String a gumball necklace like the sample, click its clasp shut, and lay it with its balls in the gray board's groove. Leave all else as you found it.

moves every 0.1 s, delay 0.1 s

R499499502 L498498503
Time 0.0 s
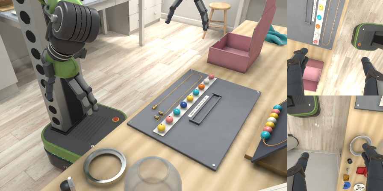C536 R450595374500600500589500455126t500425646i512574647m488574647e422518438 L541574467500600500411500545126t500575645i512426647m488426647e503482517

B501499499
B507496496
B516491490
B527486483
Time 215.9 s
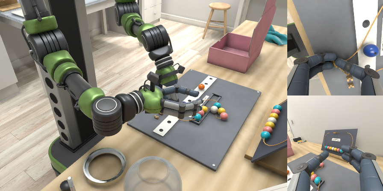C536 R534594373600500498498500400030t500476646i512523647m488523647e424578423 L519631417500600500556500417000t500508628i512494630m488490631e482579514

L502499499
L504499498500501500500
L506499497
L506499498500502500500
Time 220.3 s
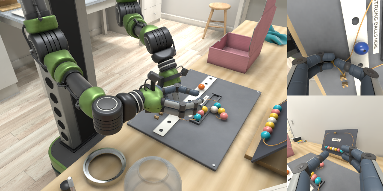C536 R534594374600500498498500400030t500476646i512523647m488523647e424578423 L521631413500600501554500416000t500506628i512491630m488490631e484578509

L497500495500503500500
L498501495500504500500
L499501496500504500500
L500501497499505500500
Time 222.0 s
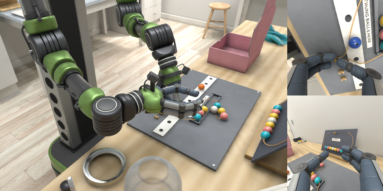C536 R534594373600500498498500400030t500476646i512523647m488523647e424578423 L521627412500600500552500415006t500512628i512491629m488485631e484578508

L500495500500478500500m500501500
L500496501500480500500
L500498501500487500500
hold
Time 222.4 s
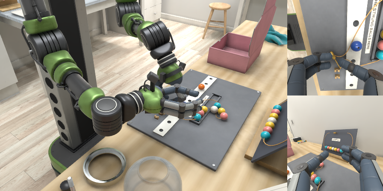C536 R534594373600500498498500400030t500476646i512523647m488523647e424578423 L521625411500600500571500430013t500516629i512486630m488485631e484578506

hold
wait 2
R499499501 L499499500
R498499500 L498499499 B500502500
R496499498 L496499498 B501504500
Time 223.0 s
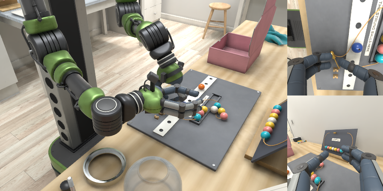C536 R534594373600500498498500400030t500476646i512523647m488523647e424578423 L521625411500600500575500434013t500516629i512485631m488485631e484577506

R495499497 L495499497 B501507500
R493499495 L493500496 B502508500
R492499494 L491500494 B502510500
R489499492 L489500492 B503512500
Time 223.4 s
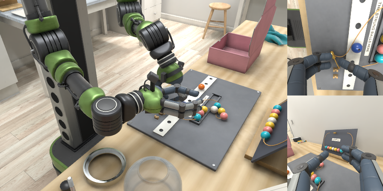C536 R534594373600500498498500400030t500476646i512523647m488523647e426578424 L521625412500600500575500434013t500516629i512485631m488485631e486577506

R488500490 L488499490 B502514500
R487499490 L487499489 B503515500
R486499489 L486499489 B503515500
R485498488 L485499488 B503516500
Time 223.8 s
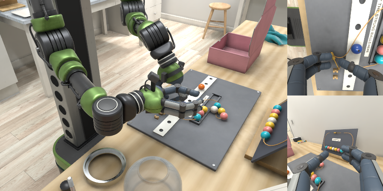C536 R534594374600500498498500400030t500476646i512523647m488523647e429578427 L522625412500600500575500434013t500516629i512485631m488485631e489577508

R485499487 L485499487 B503516500
R485499487 L484499487 B503517500
R485499488 L485499488 B503517500
R485500488 L485500488 B503516500
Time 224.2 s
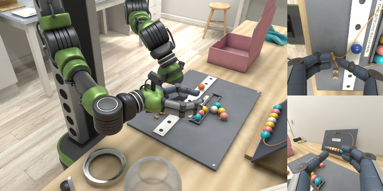C536 R534594374600500498498500400030t500476646i512523647m488523647e434577430 L522625412500600500575500434013t500516629i512485631m488485631e493576508

R486499490 L486500489 B503515501
R486499490 L486499489 B503514501
R488499490 L487499490 B503513500
R489499491 L489499492 B502511499
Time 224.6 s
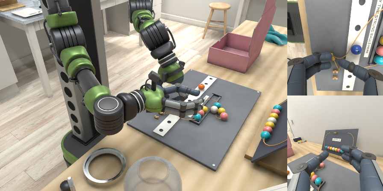C536 R535594374600500498498500400030t500476646i512523647m488523647e438577432 L522625412500600500575500434013t500516629i512485631m488485631e497574509

R491499493 L491499493 B502509500
R492499495 L492499494 B501508500
R494499496 L494499496 B501506500
L496499498
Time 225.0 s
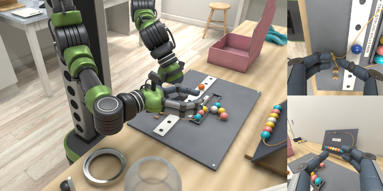C536 R534594374600500498498500400030t500476646i512523647m488523647e441577434 L522625412500600500575500434013t500516629i512485631m488485631e500574510

R498499500
hold
hold
hold
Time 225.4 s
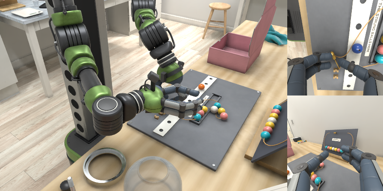C536 R534594373600500498498500400030t500476646i512523647m488523647e441577434 L521625412500600500575500434013t500516629i512485631m488485631e500573510

hold
L500501504499502501500
L499503506498505501500
L499505508498506501500
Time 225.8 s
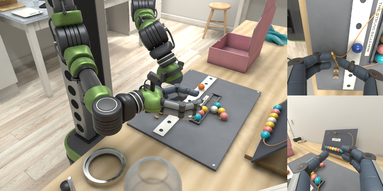C536 R534594373600500498498500400030t500476646i512523647m488523647e441577434 L521625412499600500575500434013t500516629i512485631m488485631e500573510

L499505507498506501500
L500507505
L500508504499502501500
L500509502
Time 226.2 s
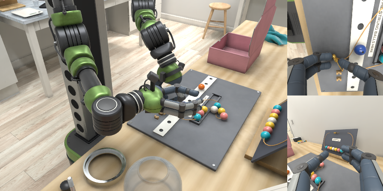C536 R534594373600500498498500400030t500476646i512523647m488523647e441577434 L521627414498600498571500429013t500516629i512485631m488485631e500575513

L500508501
L500506501
L500503501
L499501501
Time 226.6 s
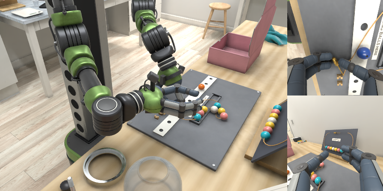C536 R534594373600500498498500400030t500476646i512523647m488523647e441577434 L521630414497600498570500429013t500516629i512485631m488485631e500575514

hold
hold
hold
Lt500496500i500504500m500505500
Lt500495500i500505500
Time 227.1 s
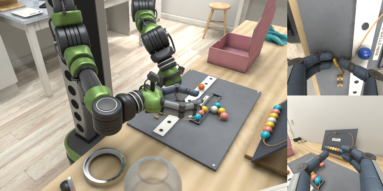C536 R534594373600500498498500400030t500476646i512523647m488523647e441577434 L521631414497600498570500429013t500516629i512485631m488485631e500575514

Lt500495500i500505500m500506500
L500500501t500495500i500505500m500506500
Lt500495500i500505500m500506500
Lt500500501i500505500m500501499
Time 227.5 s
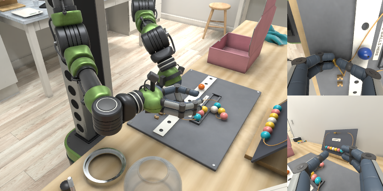C536 R534594373600500498498500400030t500476646i512523647m488523647e441577434 L521631414497600498570500429002t500510629i512491631m488491631e500575514

Lt500499499i500501499m500502498
Lt500496496i500501498m500505496
Lt500492494i500502497m500507495
Lt500494496i500502498m500507496
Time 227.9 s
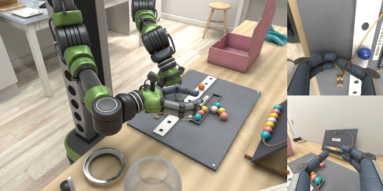C536 R534594373600500498498500400030t500476646i512523647m488523647e441577434 L521631414497600497570500429000t500509629i512494630m488491631e500575514

Li500503499
Lt500496498m500508495
hold
hold
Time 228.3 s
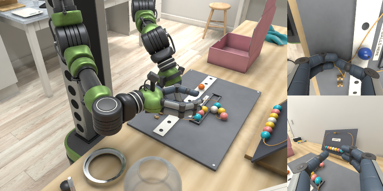C536 R534594373600500498498500400030t500476646i512523647m488523647e441577434 L521631414497600498570500429000t500507628i512496628m488491631e500575514

Lt500495498
Li500501499m500509495
hold
hold
